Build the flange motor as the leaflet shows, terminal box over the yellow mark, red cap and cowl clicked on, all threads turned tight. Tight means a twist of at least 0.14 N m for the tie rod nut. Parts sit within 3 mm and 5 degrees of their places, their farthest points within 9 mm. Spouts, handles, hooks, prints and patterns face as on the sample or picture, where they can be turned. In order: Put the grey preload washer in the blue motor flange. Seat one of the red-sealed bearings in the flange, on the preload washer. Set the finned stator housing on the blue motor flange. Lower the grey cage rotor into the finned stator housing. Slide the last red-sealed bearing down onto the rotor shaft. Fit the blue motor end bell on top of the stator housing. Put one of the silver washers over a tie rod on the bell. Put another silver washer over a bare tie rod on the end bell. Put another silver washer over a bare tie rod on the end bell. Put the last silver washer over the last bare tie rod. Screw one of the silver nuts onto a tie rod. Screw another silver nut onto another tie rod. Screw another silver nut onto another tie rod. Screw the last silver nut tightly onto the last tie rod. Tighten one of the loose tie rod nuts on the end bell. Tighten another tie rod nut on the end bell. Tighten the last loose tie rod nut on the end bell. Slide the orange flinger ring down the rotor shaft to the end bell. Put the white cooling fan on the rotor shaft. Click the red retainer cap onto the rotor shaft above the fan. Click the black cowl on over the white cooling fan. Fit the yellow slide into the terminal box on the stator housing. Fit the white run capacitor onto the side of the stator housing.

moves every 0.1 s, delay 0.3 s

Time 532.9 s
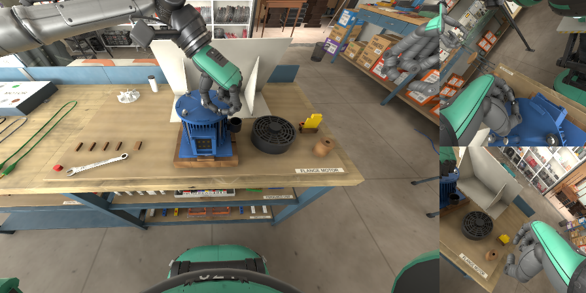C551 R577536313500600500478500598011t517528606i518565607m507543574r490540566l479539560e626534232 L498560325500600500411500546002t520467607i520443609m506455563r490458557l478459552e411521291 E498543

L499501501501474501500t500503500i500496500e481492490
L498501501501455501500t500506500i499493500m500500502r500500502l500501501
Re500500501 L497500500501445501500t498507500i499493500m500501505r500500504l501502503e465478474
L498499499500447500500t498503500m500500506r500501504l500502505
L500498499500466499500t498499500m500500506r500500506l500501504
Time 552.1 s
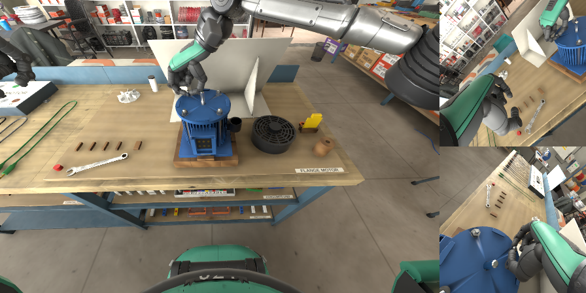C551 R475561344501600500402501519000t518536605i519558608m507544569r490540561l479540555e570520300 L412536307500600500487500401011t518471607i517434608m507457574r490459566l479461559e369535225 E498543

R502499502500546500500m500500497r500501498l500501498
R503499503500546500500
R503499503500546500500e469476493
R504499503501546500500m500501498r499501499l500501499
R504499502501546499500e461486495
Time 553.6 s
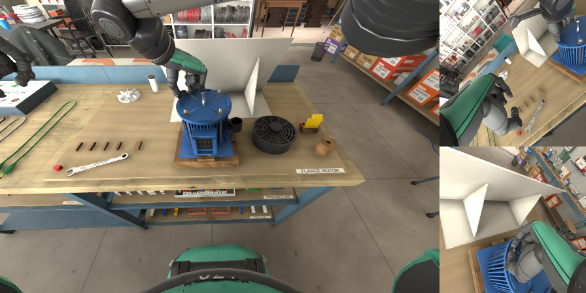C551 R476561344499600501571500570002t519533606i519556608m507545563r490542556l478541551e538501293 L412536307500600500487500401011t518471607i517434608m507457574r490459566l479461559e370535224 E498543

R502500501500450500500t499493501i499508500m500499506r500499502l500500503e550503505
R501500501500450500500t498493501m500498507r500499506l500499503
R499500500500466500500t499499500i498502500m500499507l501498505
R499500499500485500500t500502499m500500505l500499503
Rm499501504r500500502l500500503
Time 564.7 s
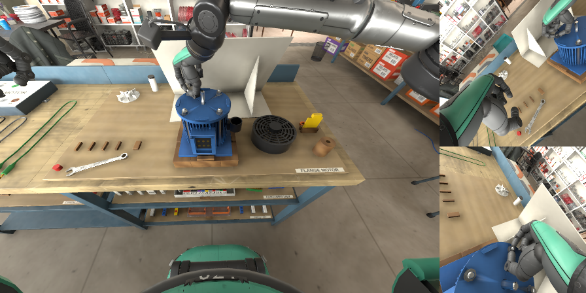C551 R476561344500600500439500579002t518534606i519559608m507543574r490540566l478539559e573517298 L412536306500600500487500401011t518471607i517434608m507457574r490459566l479461559e369535224 E498543

R500500499500546500500t501510494i502487494m500500497r500500497l501500497
R500499499500548500500t502514492i503484491
R501499499500548500500t502513493m500500497r500500497l501500497e459488501
R501500499500548500500t502514493m500500497r500500497
R501500499500548499500m500500497r500500497l500500498
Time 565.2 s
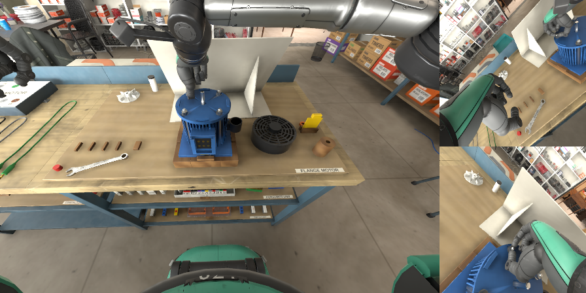C551 R476561344500600500485500599001t518535605i518558608m507543572r490540564l479539557e566512298 L412536306500600500487500401011t518471607i517434608m507457574r490459566l479461559e369535224 E498543

R501500499499549499500t501515492m500500497r500500497l500500498e455502497
R501500499499549500500m500500497r500500497l500500498
R501500499500545500500t501511494i502489493
R501500500500531500500t501504498i501496498m500500501r500500501l500500501
R501500500500514500500t501500500i500501500m500500502
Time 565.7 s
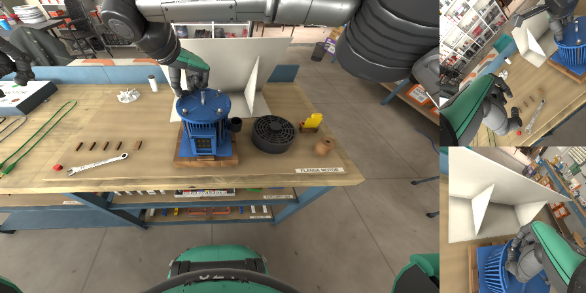C551 R477561343500600500572500569001t518534606i519558608m507543567r491540559l479539554e540511298 L412536307500600500487500401011t518471607i517434608m507457574r490459566l479461559e369535224 E498543

R501500500500502500500t501499500i500502500
R501501501500494500500t501498500i500502500
R501501502500477500500t500497500i500503500e520492503
R501500502500459500500t500494500i499507500m500500501r500500501l500500501
R501499501500450500500t500492501m500500504r500500502l500500502
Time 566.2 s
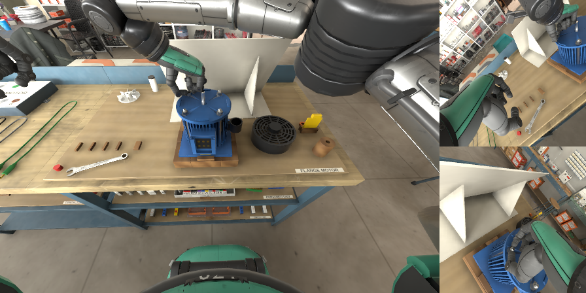C551 R477561343500600500588500547003t518533606i518559608m507543568r491539560l479539554e532513297 L412536307500600500487500401011t518471607i517434608m507457574r490459566l479461559e369535225 E498543

R500499500500452500500t499495500m500500505l500500504e546494502
R500499499500469500500t499500500r500500502
R500499499500488500500i500501499m500500502r500500502
Rt500502500r500500502l501500501
R499500500m500500501r500500502
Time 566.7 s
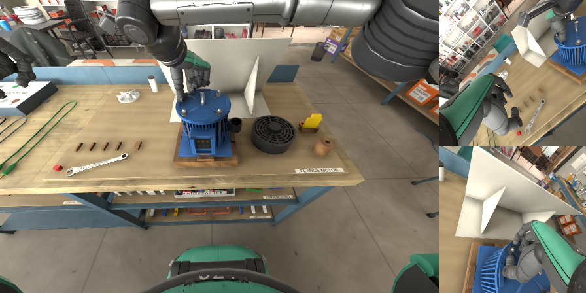C551 R477561344500600500535500594015t517525607i517566608m507543572r491539562l478539557e549509299 L412536307500600500487500401011t518471607i517434608m507457574r490459566l479461559e369535224 E498543

Rr499501502l500500501
R500500500500502500500t500503499i500497499
R500500501500501500500t500501500i500499500
R500500501500488500500t501504499i501497499m500500499l500500499
R500500501500472500500t501500500i500500501m499500500l501500500
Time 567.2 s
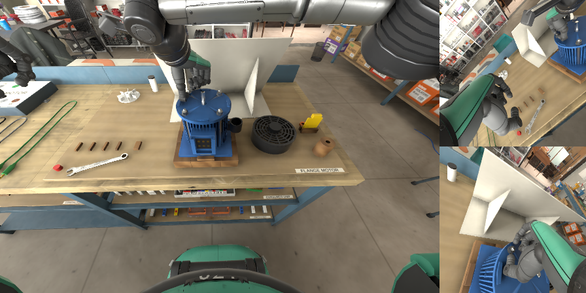C551 R477561344500600500531500595013t517527607i517567607m507543574r490540565l479539559e553509299 L412536307500600500487500401011t518471607i517434608m507457574r490459566l479461559e369535224 E498543

R500499500500464500500t500499500e532504499
R500499500500465501500t500500501i500498501m500500501
R500499500500475501500t500504500i501495500
R500500500500488501500i500495500
R499499500500498500500t500504500i500495500
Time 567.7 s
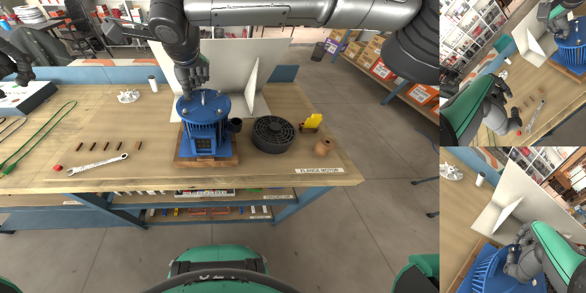C551 R476561344501600500494500600010t518529606i518565608m506543574r490540566l479539559e560511299 L412536307500600500487500401011t518471607i517434608m507457574r490459566l479461559e369535224 E498543

R499499500500502500500i500495500
R500499500500501500500t500501500i501495500
Rt500503497i501494496
R501500500500510500500t502516490i504484488m500500497r500500498l500500498
R501500499500523500500t504526482i506476480r500500497
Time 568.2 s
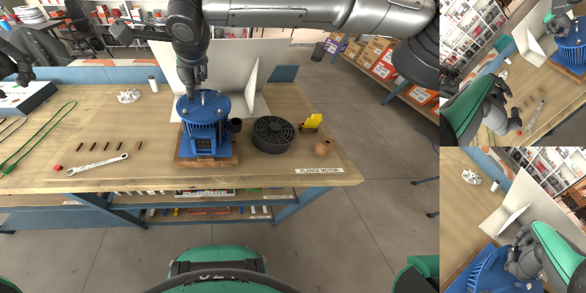C551 R476561344500600500479500598002t518533607i518558609m506543574r490540566l479539559e566512299 L412536307500600500487500401011t518471607i517434608m507457574r490459566l479461559e369535224 E498543

R501500499500530500500t505529479i507474477m500500497l501500497e474490500
R501500499500530500500t504523485i505479484m500500498
R501500499500521500500t502508496i502492496m500500501r500500501l500500501
R501500500500510500500t501499500i500500499
R501500500500502500500t501497500i499501500
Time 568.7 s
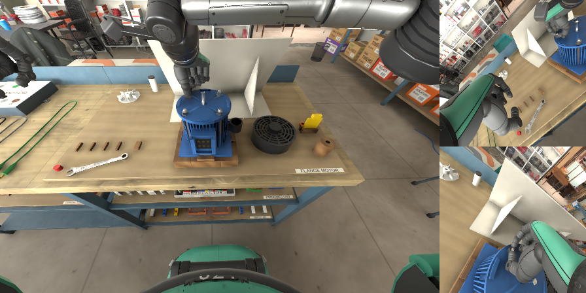C551 R477561344500600500510500599001t516534606i519558608m507543571r490540563l479539557e560510299 L412536307500600500487500401011t518471607i517434608m507457574r490459566l479461559e369535224 E498543

R500501500500499500500i499502500
R500501500500503500500t500497500i499503500
R500500500500508500500t500494501i499507500
R500499499500507500500i499507500m500500501r500500501l500500501
Rt500497500m500500502
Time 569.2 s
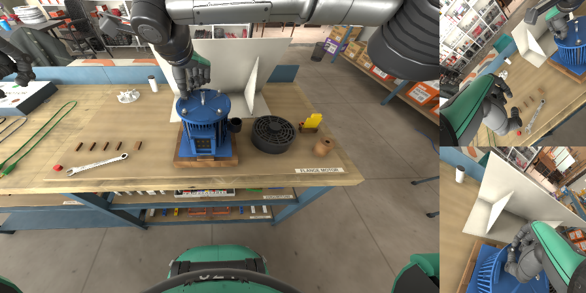C551 R477561344500600500524500597004t517532606i518559608m507543572r490540564l478539558e555509299 L412536307500600500487500401011t518471607i517434608m507457574r490459566l479461559e369535224 E498543

Rt500500499r500500501
R500500500r500500501
Ri500499500l501500501
R500500500500502500500t500502500
R501500500500501500500
R501500500500488500500t500501500
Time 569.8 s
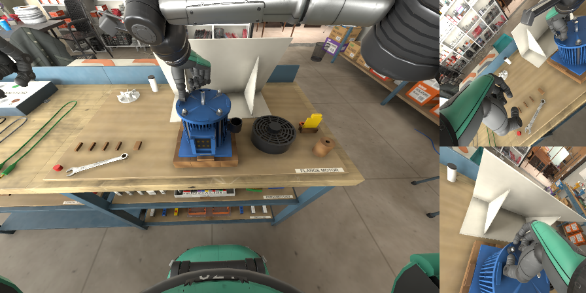C551 R477561344500600500531500595013t517527606i517566608m507543574r490540566l478539559e553509299 L412536307500600500487500401011t518471607i517434608m507457574r490459566l479461559e369535224 E498543

R500499500500474500500t500502500i500497500
R501499500500477500500t500504500i500495500
R501499500500488500500i501494500
R500500500500498500500t500503500i501494500e502498499
R499500500500502500500t500502500i501494500e497496499
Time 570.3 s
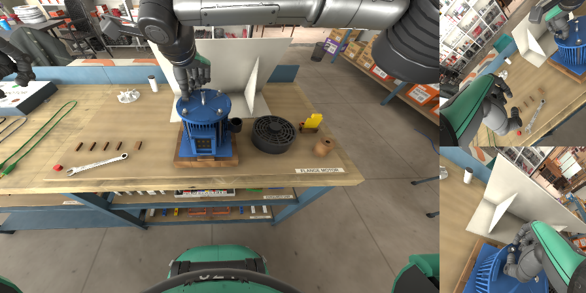C551 R477561344500600500510500599009t517529606i518564608m507543574r490540566l479539560e557510299 L412536307500600500487500401011t518471607i517434608m507457574r490459566l479461559e369535224 E498543

R499499500500501500500t500502500i500494500
R500499500500501500500t501501499i501497498
R501500499500515500500t502507496i502492494m500500498r500500497l500500498
R500500499500532500500t502513492i503487490m500500497
R499500499500541500500t501513493i502486491m500500497r500500497l501500497
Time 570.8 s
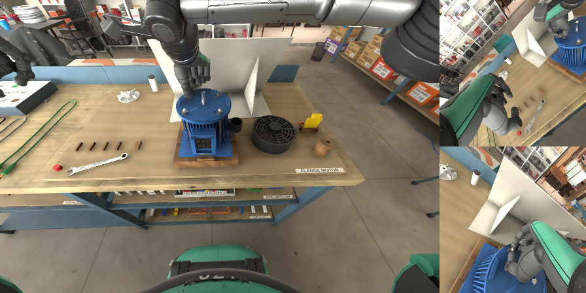C551 R477561344500600500506500600003t517532607i518557610m507543574r490540566l479539560e559510299 L412536306500600500487500401011t518471607i517434608m507457574r490459566l479461559e369535224 E498543

R500500499500543500500t502515492i503484490m500500497r500500497e459500498
R500500499500544500500m500500497r500500497l501501498
R500500500500544499500m500500497r500500497l500500498
R500501500500543499500m500500497r500500497l500500498e459511494
R500502501500541500500t505512493i503488493e460501488 Le500500501
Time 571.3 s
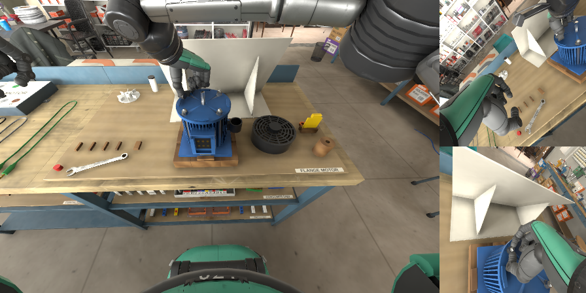C551 R477561344499600500562501579002t515534607i519557609m507543570r490540562l479539556e546510299 L412536307500600500487500401011t518471607i517434608m507457574r490459566l479461559e369535225 E498543

R500501502500528500500t503504498i501497498m500500501r500500501l500500501
R499500503500513500500t502499500i500503501m500500502e485498493
R500501503500503500500t502498500i500504501
R500501503500495500500t502496500i499504501
R501501503500477500500t502496500i499504500e524501509
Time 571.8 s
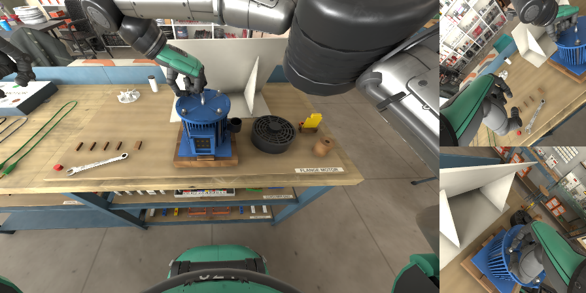C551 R477561343500600500597500526000t512534606i519555607m507543568r490540560l479540555e526512294 L412536307500600500487500401011t518471607i517434608m507457574r490459566l479461559e369535225 E498543

R501500503500459500500t502494500i499507500m500500501r500500501l501500501
R501499502500450501500t503492502i499508500m500500502r500500502l500500502
R501498500500451500500t503496500m500500504r500501503l500499502e545485503
R500499499500469500500t502500500m500500504r500501503l500500502
R500499499500488500500t501503499r500500502l500500502
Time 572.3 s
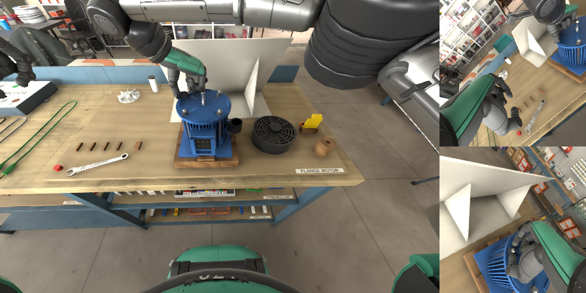C551 R477561344500600500579500561010t514528606i518563608m507543569r490540562l479540556e534511297 L412536307500600500487500401011t518471607i517434608m507457574r490459566l479461559e369535224 E498543

R499500500r500500502
Rm499500501
R500500500t501502500i500499500
R500500500500503500500t501502499i501496498l501500500
R499500500500502500500t500501500i500499500
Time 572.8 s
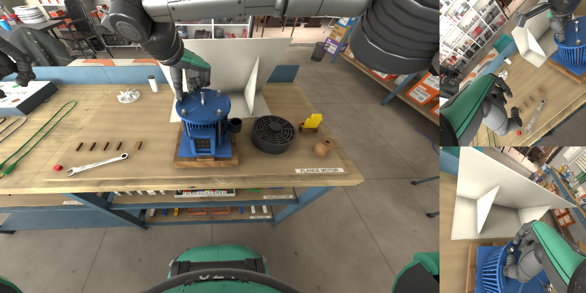C551 R477561344500600500551500586013t517527606i517567608m507543573r490540565l478539559e547507298 L412536307500600500487500401011t518471607i517434608m507457574r490459566l479461559e369535224 E498543

R499500500500491500500
R499500500500478500500
R501499501500471500500
R501499500500471501500t500502500i500497500
R500500500500480501500t501504500i501495500
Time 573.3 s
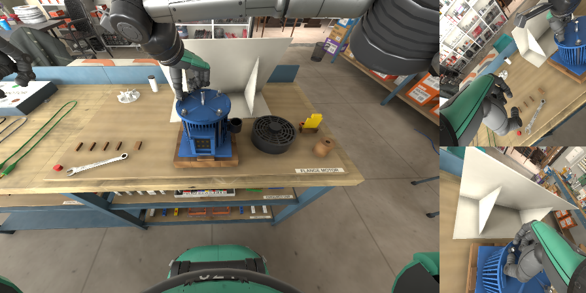C551 R477561344500600500540500592011t517528606i517566608m506543574r490540566l479539559e550507298 L412536307500600500487500401011t518471607i517434608m507457574r490459566l479461559e369535224 E498543

R499500500501490500500i501494500
R499499500500498500500t500503500i500494500e500497499
R500499500500502500500t500502500i501494500
R501499500500501500500t500499500i501494500
R501500500500500500500i500499499
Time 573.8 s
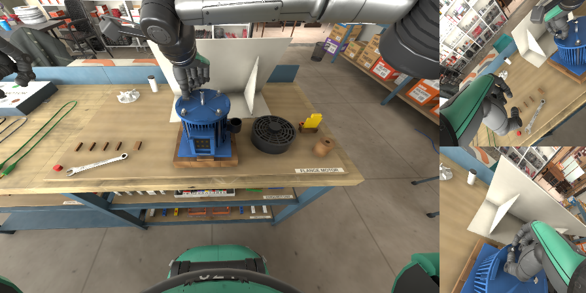C551 R476561344500600500510500599005t518532606i518561608m506543574r490540566l479539559e557509298 L412536307500600500487500401011t518471607i517434608m507457574r490459566l479461559e369535224 E498543

R500500499500510500500t501511494i502489492m500500499r500500499l500500499
R500500499500523500500t503523486i505480484m501500497r500500497l500500497
R500500499500530500500t504530479i506474478
R500500499500530500500t504524486i505479484m500500498e472498498
R500500499500521500500t502508496i502492496m499500501r500500501l500500501
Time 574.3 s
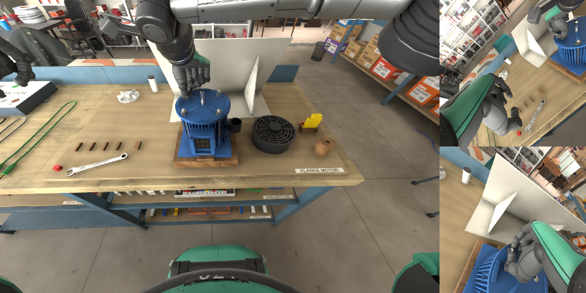C551 R476561344500600500526500596002t517533606i519557608m506543573r490540565l479539558e553507298 L412536307500600500487500401011t518471607i517434608m507457574r490459566l479461559e369535224 E498543

R500501500500511500500t501499499i500500499m499500502r500500502l500500502
R500501500500502500500t502497500i500501499
R500501500500497500500t501496501i499502500m500500501
R500500500500495500500t501496501i500503500
R500500500500496500500t500494500i499507500
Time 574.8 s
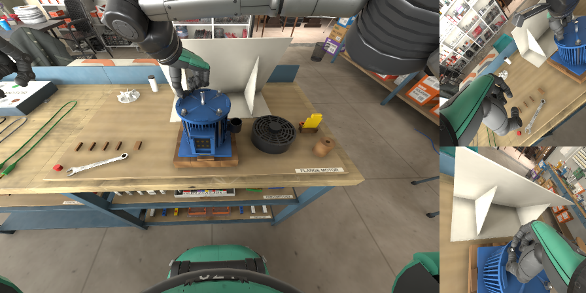C551 R476561344500600500554500584002t516533606i519558608m506543573r490540565l479539558e545507298 L412536307500600500487500401011t518471607i517434608m507457574r490459566l479461559e369535225 E498543

R501499500500497500500t500497499i499507500m500500501r500500501l500500501
Rt500499499
hold
hold
R500500499500502500500i500499500
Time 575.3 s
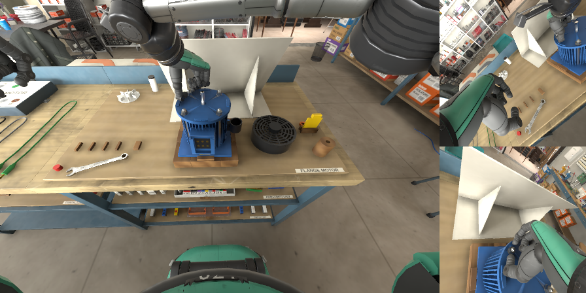C551 R477561344500600500549500587012t517527606i518565608m506543574r490540565l479539559e547507298 L412536307500600500487500401011t518471607i517434608m507457574r490459566l479461559e369535224 E498543

R500500499500500500500t500501501
R500500500500480500500
R500500501500458500500t500501500
R500500501500446500500e548505500
R500499500500444500500
R499498500500443501500
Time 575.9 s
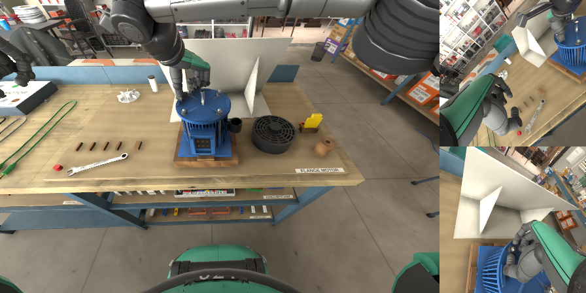C551 R477561344500600500541500591011t517528607i518565608m506543574r490540566l478539559e550507298 L412536307500600500487500401011t518471607i517434608m507457574r490459566l479461559e369535224 E498543

R499500500500446501500t500502500i500497500e534520499
R499499501501464501500t500505500i500495500
R499499501501484501500i500495500
R499499500500497501500i500495500
R500500499500502501500t500502500i501495500
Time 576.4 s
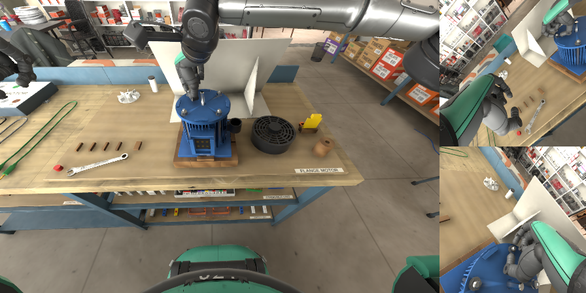C551 R476561344501600499447501585010t517529606i518565608m506543574r490540566l478539559e571514298 L412536307500600500487500401011t518471607i517434608m507457574r490459566l479461559e369535224 E498543

R501500499500500500500t500502500i501494500
R501500500500501500500t500502500i500499499
R501500500500517500500t500499500i500498499
R501500499500536500500t501504497i501493496m500501499r500500499l501500499
R501500499500546500500t501510494i502487493m500500497r500500497l501500497e472480500
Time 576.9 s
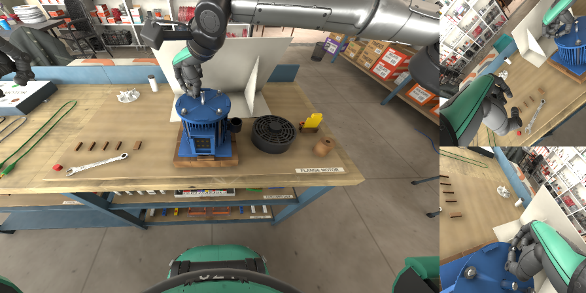C551 R476561344500600500436500577002t517534607i518559609m506543574r490540566l478539559e573515298 L412536306500600500487500401011t518471607i517434608m507457574r490459566l479461559e369535225 E498543

R501500499500548500500t502514492i503484490
R501500499500548499500m500500497r500500497l500500497
R501500498499549499500t504515492i504484490m500500497r500500497e455492500
R500501499499549500500m500500497l500500498
R499500499500548500500i503485491m500500497r500500497l501501498
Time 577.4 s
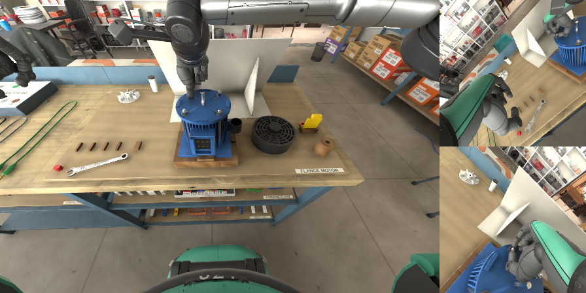C551 R476561344499600500490500600002t516534606i518558608m506543571r490540563l479539557e563509298 L412536307500600500487500401011t518471607i517434608m507457574r490459566l479461559e369535224 E498543

R499501499500548499500e455516500
R499501499499546499500t504512493i502489494m500500498l500500499
R498502500499531500500t502504498i501497498m500500501r500500501
R498502501499514500500t501499500i500501500l500499501
R499501501499503500500t502498500i500502500
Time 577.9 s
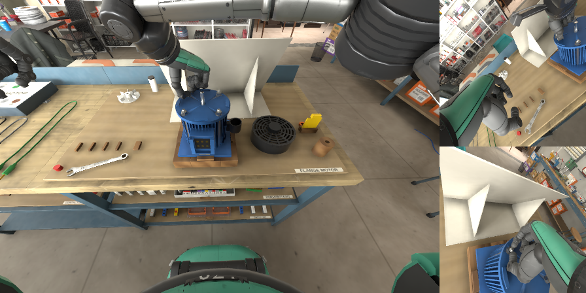C551 R477561344499600501570500572001t514534607i519556608m506543567r491540559l479540554e541510298 L412536307500600500487500401011t518471607i517434608m507457574r490459566l479461559e369535225 E498543

R499501502499495500500t502497500i500503500l500500501
R500501502500476500500t501497500i499503500
R500500501500459500500t501494501i499508500m500500501r500500501l500500501e538489504
R501499500500450500500t502492500i499508500m500500502r500500502l500500502
R501499500500452500500t502496500m500500502r499501503l501499502
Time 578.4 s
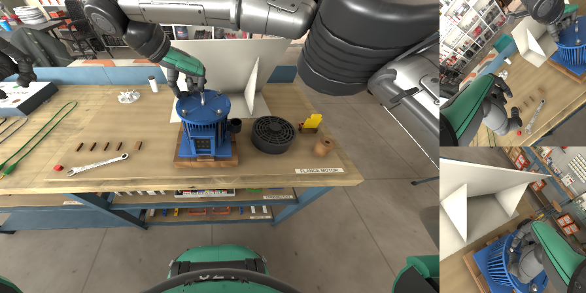C551 R477561344500600500586500551003t514532607i519558608m506543568r491540560l479539554e534513297 L412536307500600500487500401011t518471607i517434608m507457574r490459566l479461559e369535224 E498543

R500499500501469500500t502501499m500500505r499501503l501499503
Rr500500502l500500502
R499500500500498500500r500500502l500500502
Rr500500502
Rt501500500m500500501l500500501
